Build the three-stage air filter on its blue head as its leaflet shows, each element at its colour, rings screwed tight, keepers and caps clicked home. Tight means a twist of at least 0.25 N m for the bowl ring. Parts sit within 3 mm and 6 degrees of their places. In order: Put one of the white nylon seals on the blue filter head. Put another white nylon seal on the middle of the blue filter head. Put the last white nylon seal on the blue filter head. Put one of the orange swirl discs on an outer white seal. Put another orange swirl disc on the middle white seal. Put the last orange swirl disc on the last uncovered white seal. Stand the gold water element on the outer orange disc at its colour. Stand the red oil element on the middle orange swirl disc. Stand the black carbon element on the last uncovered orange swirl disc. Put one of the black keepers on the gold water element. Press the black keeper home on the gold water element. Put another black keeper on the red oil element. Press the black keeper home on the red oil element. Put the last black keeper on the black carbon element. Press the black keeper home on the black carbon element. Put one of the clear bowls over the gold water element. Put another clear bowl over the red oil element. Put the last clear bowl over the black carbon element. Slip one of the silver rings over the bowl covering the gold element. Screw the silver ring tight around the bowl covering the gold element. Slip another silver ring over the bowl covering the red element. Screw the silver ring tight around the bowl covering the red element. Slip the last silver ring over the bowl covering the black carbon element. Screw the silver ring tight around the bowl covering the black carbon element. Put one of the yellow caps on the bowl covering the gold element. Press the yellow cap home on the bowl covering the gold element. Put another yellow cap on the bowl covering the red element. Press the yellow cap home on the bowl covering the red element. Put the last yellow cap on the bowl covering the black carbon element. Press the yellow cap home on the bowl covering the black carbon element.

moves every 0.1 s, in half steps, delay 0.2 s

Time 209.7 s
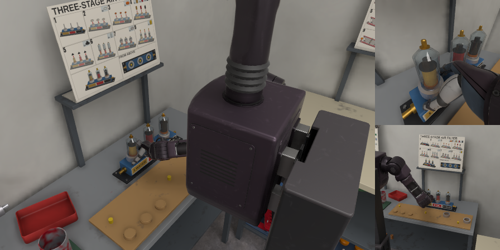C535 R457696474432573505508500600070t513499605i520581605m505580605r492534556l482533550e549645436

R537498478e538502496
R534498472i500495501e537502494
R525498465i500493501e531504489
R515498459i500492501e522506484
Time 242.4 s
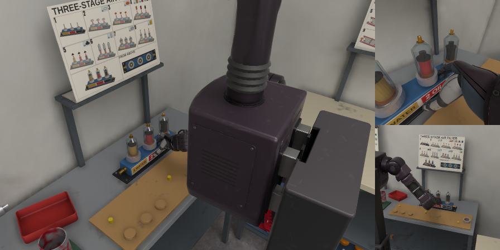C535 R479695485432573506509500600070t513498604i519584605m505578606r492534556l482533550e566640439

R462502466i502489501
R462502468i504490501
R484504466i503499500
R524500486i501506500
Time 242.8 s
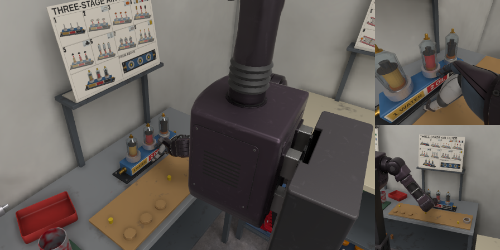C535 R476695477432573507510500600067t513498604i518575606m505581606r492534556l482533550e565642436

R563498526i500508499
R558498569e535462537
R519500598e490466548
R463500591e444484542
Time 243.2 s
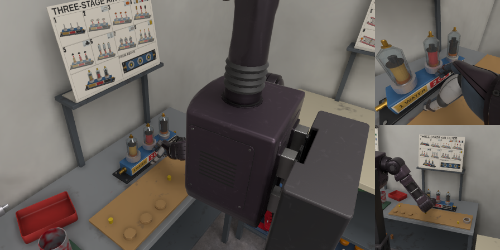C535 R479696476432573506509500600068t513498604i520578606m505581605r492534556l482533550e569642435

R418500556e413504525
R421498513
R461496482
R504496473
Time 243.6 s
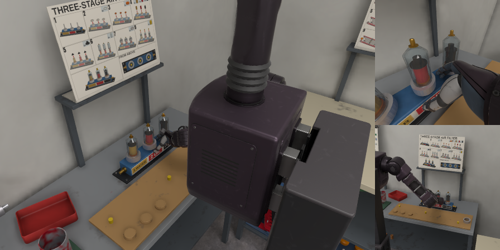C535 R475696493432573505508500600070t513498604i520580605m505581605r492534556l482533550e561638443

R531498479
R537498480m500497500
R534498474i499495501m500496500
R525500465i499494501m500499500
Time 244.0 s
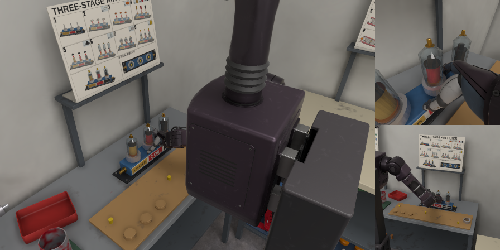C535 R473696490432573505508500600073t513498604i520585604m506583605r492534556l482533550e559639442

R515500459i499492502
R503500457
R491500457i501491502e504508487
R475500460i502489502e490510491
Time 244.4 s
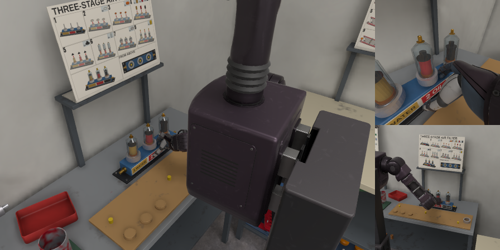C535 R479695485432573506509500600072t513498604i519585604m505580605r492534556l482533550e566640440

R462502466i502488502
R462502466i504486502
R476504466
R518502489i502501500
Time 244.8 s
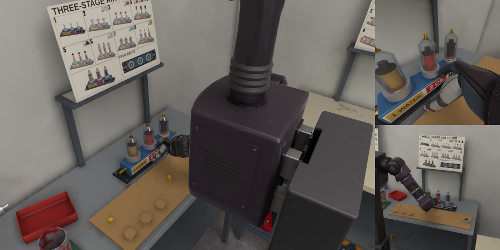C535 R478695478432573508511500599070t513498604i516582605m505580605r492534556l482533550e566642437

R562500528i500506500
R560498569i500507499
R520498596e492468548
R464498589e445482544
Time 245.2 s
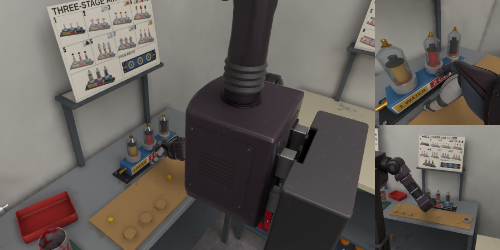C535 R479696476432573506509500600068t513498604i520576606m505580605r492534556l482533550e569641436

R418500554e415500524
R419500514
R461498482
R506496473
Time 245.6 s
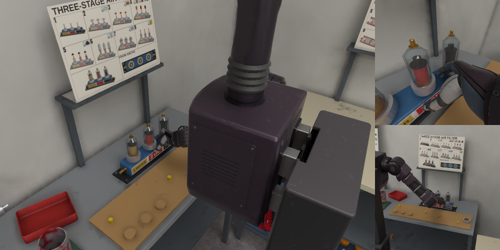C535 R478696492432573505508500600070t513498604i520580605m505580605r492534556l482533550e561638443

R531498479
R537498480
R534498472i499495501m500497500
R526498463i499494502
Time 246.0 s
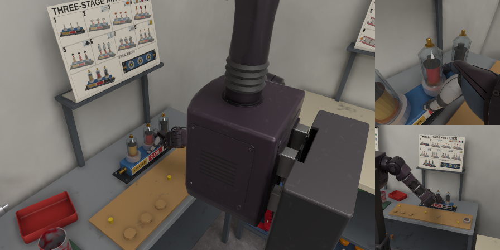C535 R473696490432573505508500600073t513498604i520585604m506583605r492534556l482533550e559639442

R517498459i500493502
R503498457i500491502
R489500457i501491502e504508487
R475500460i502490502m500501500e490510489
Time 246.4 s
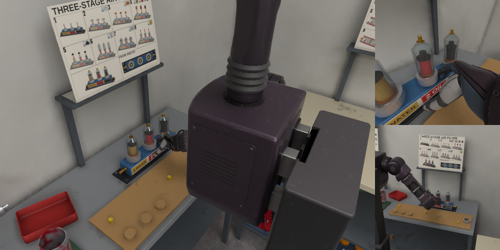C535 R479695485432573506509500600072t513498604i519585605m506580605r492534556l482533550e566639440

R461502464i502489502
R462502466i504487502
R474504466i505489501
R518502489i502501500
